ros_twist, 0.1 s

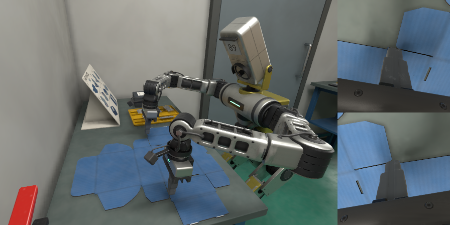R 513 -81 840, 11 0 -99, 0 -100 0, 0. L 515 290 840, 12 0 -99, 0 -100 0, 0. Base. Camera 661 690 1269, -29 -87 -39, -95 30 3

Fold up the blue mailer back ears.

right_twist: {linear: {x: 0.083, y: -0.048, z: -0.032}, angular: {x: 0.00, y: 0.48, z: -0.01}}
right_gripper: {position: 0.000}
left_twist: {linear: {x: 0.098, y: 0.049, z: -0.022}, angular: {x: 0.07, y: 0.46, z: -0.01}}
left_gripper: {position: 0.000}
cmd_vel: {linear: {x: 0.000, y: 0.000}, angular: {z: 0.00}}
